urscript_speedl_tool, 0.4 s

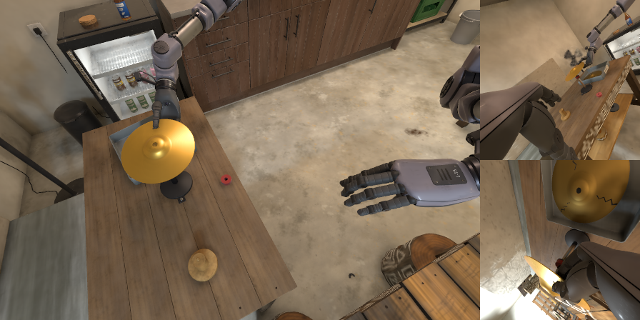R -269 443 452, 11 -25 -96, -10 96 -26, 0, tips 15 41 124, 21 53 125, 5 51 123, -11 50 121, -29 52 109. L 230 404 201, -38 92 4, 92 38 -9, 96, tips 15 12 123, 26 -105 124, 5 -106 125, -16 -106 122, -40 -102 103. Base. Camera 1448, -5 81 59, 100 7 0

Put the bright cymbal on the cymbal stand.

speedl(in_tool([0.002, 0.050, -0.017, 0.00, 0.00, 0.00]), a=5) # right
rq_move(255) # right
set_thumb([0.000, 0.000, 0.000]) # right
set_index([0.000, 0.000, 0.000]) # right
set_middle([0.000, 0.000, 0.000]) # right
set_ring([0.000, 0.000, 0.000]) # right
set_little([0.000, 0.000, 0.000]) # right
speedl(in_tool([0.000, 0.000, 0.000, 0.00, 0.00, 0.00]), a=5) # left
rq_move(0) # left
set_thumb([0.000, 0.000, 0.000]) # left
set_index([0.000, 0.000, 0.000]) # left
set_middle([0.000, 0.000, 0.000]) # left
set_ring([0.000, 0.000, 0.000]) # left
set_little([0.000, 0.000, 0.000]) # left
set_base([0.000, 0.000, 0.000])
